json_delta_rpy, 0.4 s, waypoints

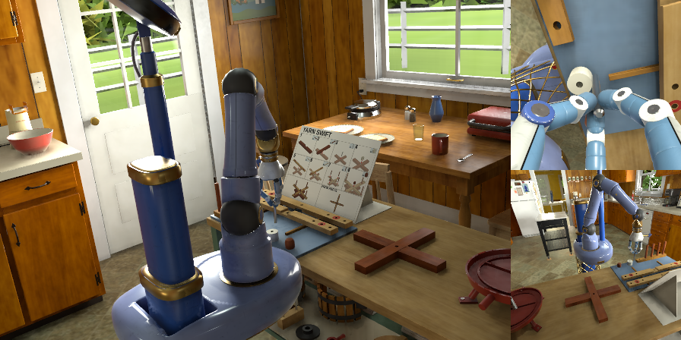R 352 256 932, 0 1 -100, 73 -68 0, 4, tips 0 -8 146, 10 5 146, -9 5 146. Base. Camera -651 -1132 1617, 53 79 -31, 80 -59 -11

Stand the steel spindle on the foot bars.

{"arm": {"position": {"x": 64.8, "y": -131.8, "z": -1.5}, "rotation": {"roll": -0.3, "pitch": 0.0, "yaw": 0.0}, "grip": 0.02, "thumb": {"thumb_x": 0.0, "thumb_y": 15.2, "thumb_z": -8.8}, "index": {"index_x": -19.2, "index_y": -10.8, "index_z": -13.2}, "middle": {"middle_x": 18.9, "middle_y": -11.0, "middle_z": -13.8}}, "base": {"forward": 0.1, "left": -0.1, "turn_left": 0.0}}
